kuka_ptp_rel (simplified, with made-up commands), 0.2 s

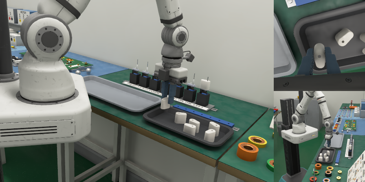R joints -12 30 128 0 22 -15, 456 82 875, 0 0 -100, 45 -89 0, 21. Torso joints 528. Base. Camera 97 -739 1212, 27 90 -33, 96 -26 7

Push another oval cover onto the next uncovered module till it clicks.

PTP_REL {A1 -1.77, A2 -2.41, A3 -5.38, A4 -0.34, A5 8.17, A6 12.76}
GRIP(14.6)
